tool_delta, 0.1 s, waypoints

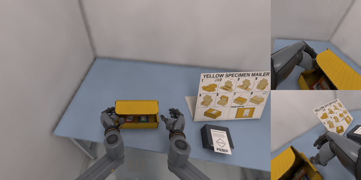R 166 598 335, -42 53 74, 87 0 49, 40, tips 17 18 124, 26 75 124, 6 75 124, -15 75 121. L -106 603 359, 35 51 79, 91 0 -41, 0, tips 16 -40 123, 24 -57 125, 6 -56 122, -13 -49 119. Base. Head 0 50. Camera 1519, 0 77 64, 100 0 0

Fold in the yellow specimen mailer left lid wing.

R516507485509490472501t500500500i500500500m500499499r500500500 L499500501499499501500t504478491i498524488m500503498r500500500 B500500500 E498500
